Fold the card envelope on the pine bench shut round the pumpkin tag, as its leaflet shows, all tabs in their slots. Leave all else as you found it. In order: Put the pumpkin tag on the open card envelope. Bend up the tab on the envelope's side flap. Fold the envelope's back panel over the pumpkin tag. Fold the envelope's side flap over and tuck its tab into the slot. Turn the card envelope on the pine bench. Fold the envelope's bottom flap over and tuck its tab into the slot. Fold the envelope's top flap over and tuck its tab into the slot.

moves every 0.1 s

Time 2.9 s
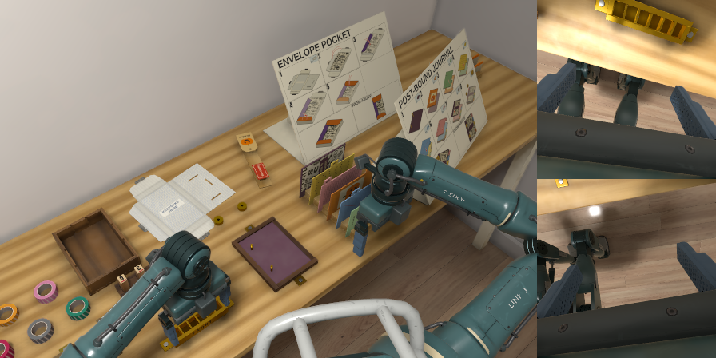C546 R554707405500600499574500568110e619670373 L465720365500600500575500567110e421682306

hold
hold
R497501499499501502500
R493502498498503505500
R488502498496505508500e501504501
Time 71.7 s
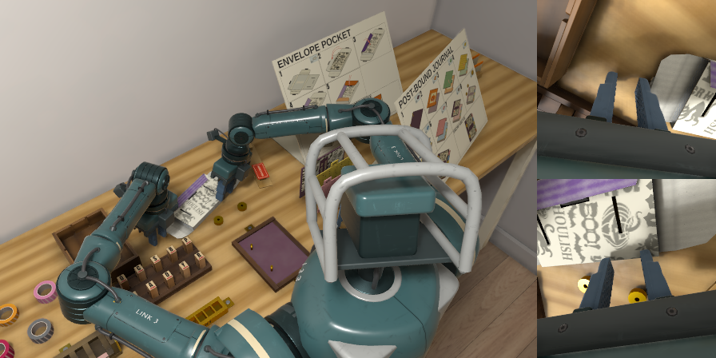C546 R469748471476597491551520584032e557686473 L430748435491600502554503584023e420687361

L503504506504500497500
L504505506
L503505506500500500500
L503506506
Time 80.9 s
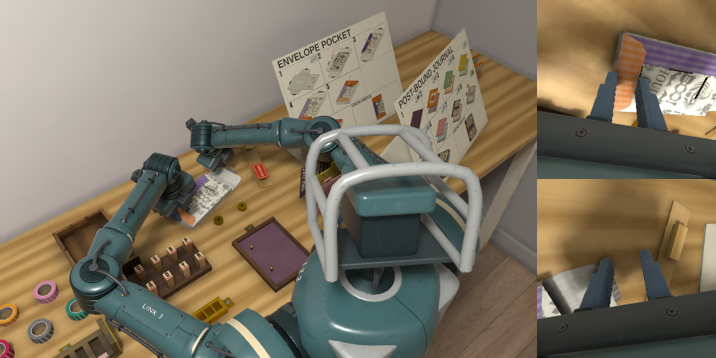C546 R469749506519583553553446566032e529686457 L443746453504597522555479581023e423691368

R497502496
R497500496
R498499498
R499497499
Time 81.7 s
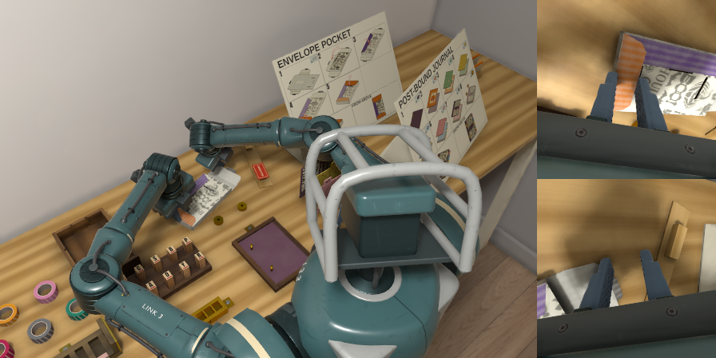C546 R469748506518583552553447566032e529686457 L443746453504597522555479581023e423691368

R502504506488498507500
R502504505485497509500
R501504503484497510500
R500504502484497510500
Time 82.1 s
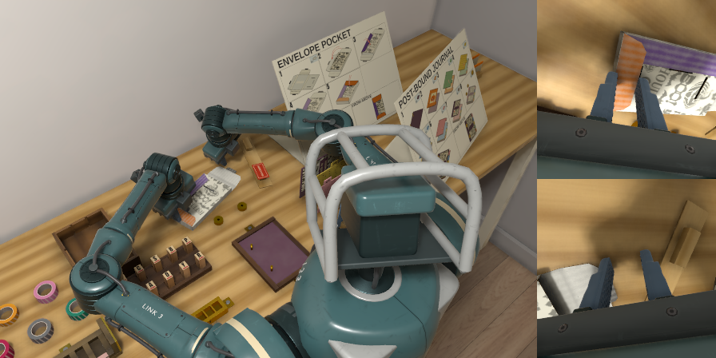C546 R470750508505594534556469577032e536687463 L443746453504597522555479581023e423691368

R499504502485497510500
R499505501485497510500
R499506501486498509500
R499506500491498505500
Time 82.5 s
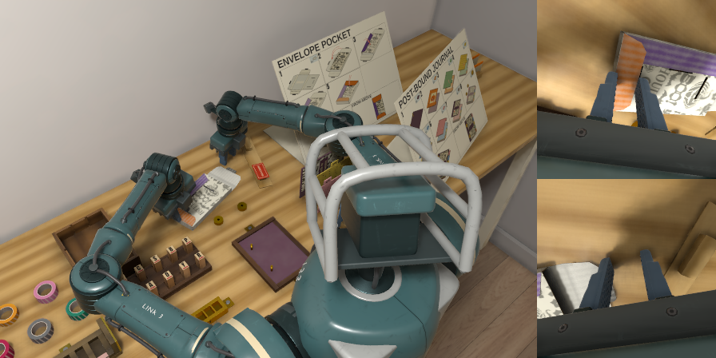C546 R470752508490599513555495583032e541691466 L443746453504597522555479581023e423691368

R499505499e498501500
hold
hold
hold
R499502498
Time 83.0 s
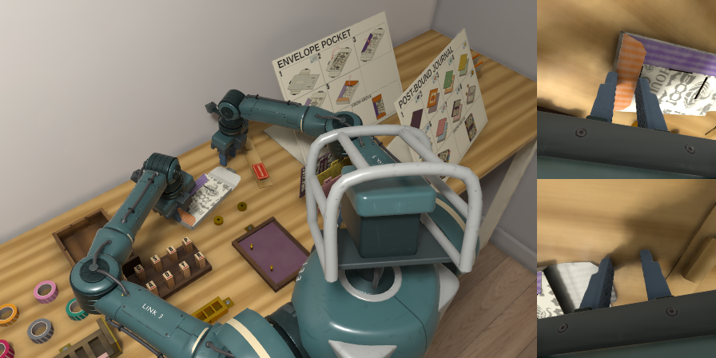C546 R470753508488599510554498584032e541691466 L443746453504597522555479581023e423691368

R499502496
R498502494
R497502494
R498500496
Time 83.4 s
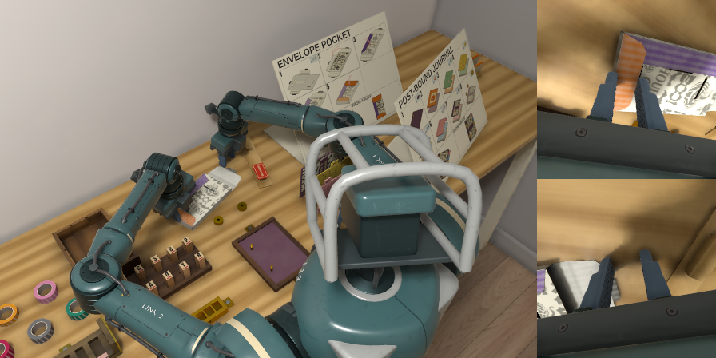C546 R469752507488599510555498584032e542690467 L443746453504597522555479581023e423691368

R498498497499500500500
R498493497
R497488496498500501500
R496486495
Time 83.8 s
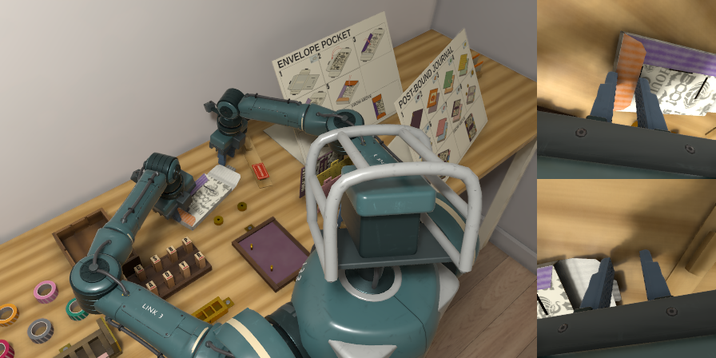C546 R469750506487599509555499584031e542689467 L443746453504597522555479581023e423691368

R496487494
R495487492
R495489493500500499500
R501499503504500497500
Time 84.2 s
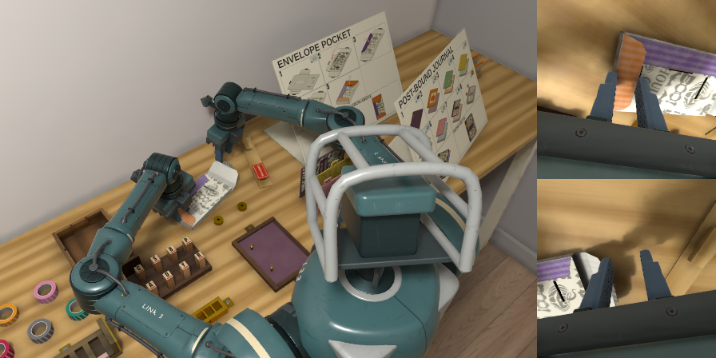C546 R467744504488599509555500584032e541686466 L443746453504597522555479581023e423691368

R508508514508501495500
R511511517512502493500
R512511513514503491500e498495498
R515509502515503490500e503487499
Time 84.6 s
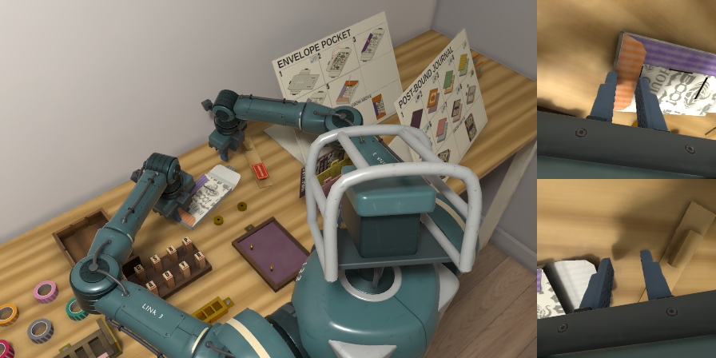C546 R472748509498597525556480581032e541686465 L443746453504597522555479581023e423691368

R519506493515503490500e508486502
R516504491515503491500
R509502493513503492500
R503500496508502495500
